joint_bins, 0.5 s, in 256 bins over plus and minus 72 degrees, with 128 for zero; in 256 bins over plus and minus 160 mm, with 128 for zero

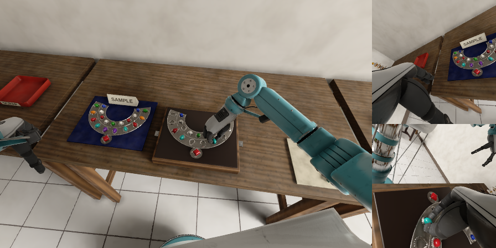R joints 36 31 -32 85 78 -88 -76, 434 -184 51, 0 2 -100, -20 98 1, 4, tips 14 32 125, 16 58 126, 6 43 72. L joints 53 70 -57 138 38 -90 81, 412 302 199, 2 1 -100, -94 -34 -2, 96, tips 15 12 123, 21 -106 124, 4 -106 125. Torso joints 367. Base. Head -12 53. Camera 121 -15 595, 59 -13 -80, -21 -98 0

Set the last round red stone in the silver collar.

126 133 133 138 129 128 140 28 129 125 128 127 133 128 128 128 130 128 128 128 128 128 128 128 255 128 128 128 128 128 128 128 128 128 128 128 128 128 128 128
